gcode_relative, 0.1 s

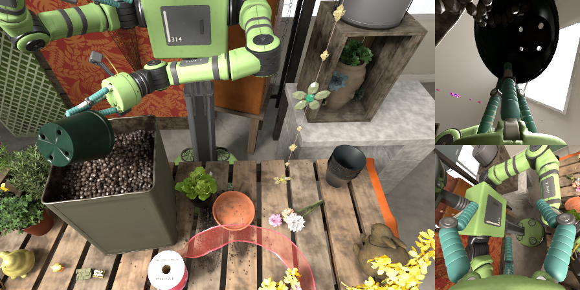R 329 -103 643, -35 80 -48, 93 37 -5, 102. L 570 -212 487, 74 -67 11, 62 73 29, 8. Camera 970 96 867, -63 0 -78, 1 100 -2

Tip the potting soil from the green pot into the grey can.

T2 G91 G1 X-1.7 Y-0.4 Z-0.8 A0.7 B-1.4 C0.1 S0.7
